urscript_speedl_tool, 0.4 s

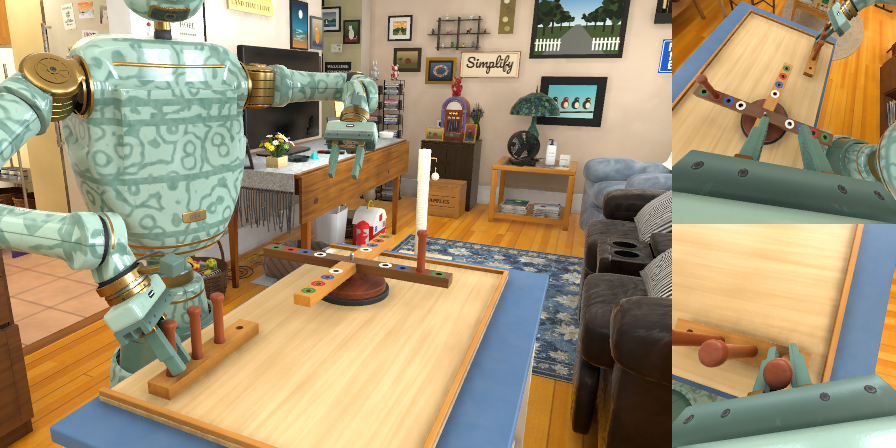R -227 399 678, 48 88 1, 2 0 -100, 15. L 17 199 1122, -19 74 -65, -96 0 28, 42. Base. Camera 1230, 0 27 96, 100 -1 0

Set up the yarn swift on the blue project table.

speedl(in_tool([0.042, 0.001, -0.092, 0.00, 0.00, 0.00]), a=5) # right
rq_move(254) # right
speedl(in_tool([0.000, 0.000, 0.000, 0.00, 0.00, 0.00]), a=5) # left
rq_move(158) # left
set_base([0.000, 0.000, 0.000])
